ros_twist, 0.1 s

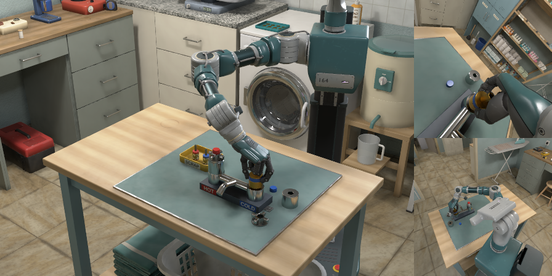R 593 -176 110, -1 1 -100, 11 99 1, 33, tips 13 21 124, 24 70 126, 7 70 125, -10 40 59, -21 40 54. Base. Camera 2014 59 1001, -85 -23 -47, -26 97 -1

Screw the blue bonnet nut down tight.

twist: {linear: {x: -0.004, y: 0.005, z: 0.000}, angular: {x: 0.00, y: 0.00, z: -1.60}}
gripper: {position: 0.019}
thumb: {thumb_x: 0.000, thumb_y: 0.000, thumb_z: 0.000}
index: {index_x: 0.000, index_y: 0.000, index_z: 0.000}
middle: {middle_x: 0.000, middle_y: 0.000, middle_z: 0.000}
ring: {ring_x: 0.000, ring_y: 0.000, ring_z: 0.000}
little: {little_x: 0.000, little_y: 0.000, little_z: 0.000}
cmd_vel: {linear: {x: 0.000, y: 0.000}, angular: {z: 0.00}}
